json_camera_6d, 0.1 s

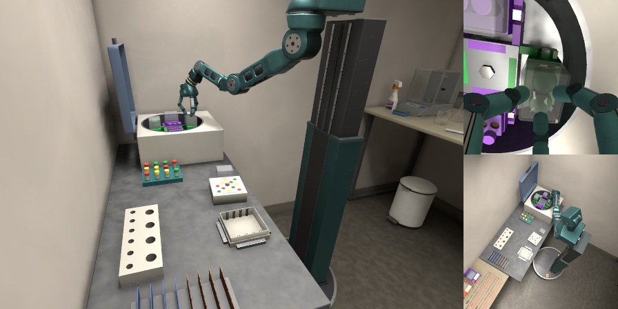R -230 -230 1380, -3 91 42, 100 5 -4, 32, tips 0 -24 153, 22 12 153, -21 12 153. Base. Camera 610, 3 -91 -42
{"arm": {"position": [-0.230, -0.230, 1.380], "rotation": [0.061, -0.417, 0.907, 0.998, 0.051, -0.044], "gripper": 0.032, "thumb": [0.000, -0.024, 0.153], "index": [0.022, 0.012, 0.153], "middle": [-0.021, 0.012, 0.153]}, "base": [0.000, 0.000, 0.000]}

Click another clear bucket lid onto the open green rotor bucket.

{"arm": {"position": [-0.229, -0.227, 1.379], "rotation": [0.061, -0.414, 0.908, 0.998, 0.049, -0.045], "gripper": 0.030, "thumb": [0.000, -0.024, 0.153], "index": [0.019, 0.011, 0.152], "middle": [-0.021, 0.012, 0.154]}, "base": [0.000, 0.000, 0.000]}
